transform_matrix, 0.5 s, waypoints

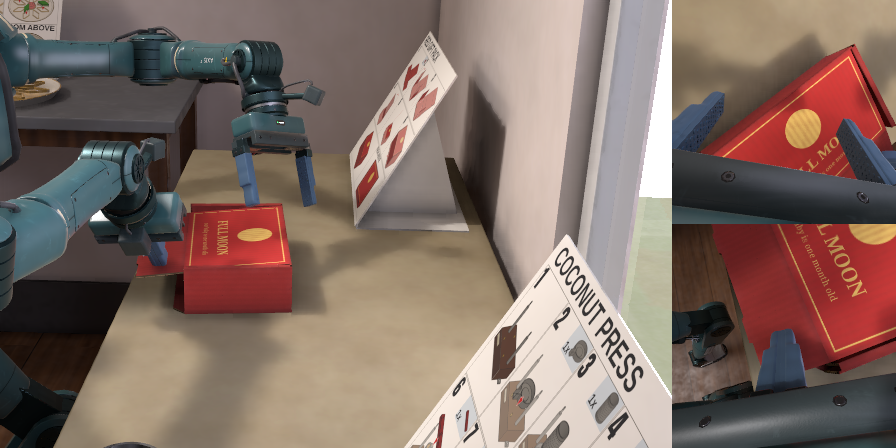R 353 -88 69, 21 59 -78, 97 -20 11, 0. L 526 20 113, 15 -49 -86, -74 -63 23, 110. Base. Camera 427 -1299 574, 13 93 -35, 99 -12 3
right matrix: 0.096 0.974 0.207 0.353 0.782 -0.203 0.589 -0.088 0.616 0.106 -0.781 0.069; gripper: 0.000
left matrix: 0.653 -0.743 0.147 0.526 -0.603 -0.628 -0.492 0.020 0.458 0.232 -0.858 0.113; gripper: 0.110
base: 0.000 0.000 0.000

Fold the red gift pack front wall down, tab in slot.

right matrix: 0.096 0.974 0.207 0.353 0.782 -0.203 0.589 -0.088 0.615 0.106 -0.781 0.069
left matrix: 0.609 -0.766 0.208 0.514 -0.609 -0.619 -0.496 -0.057 0.508 0.175 -0.843 0.081
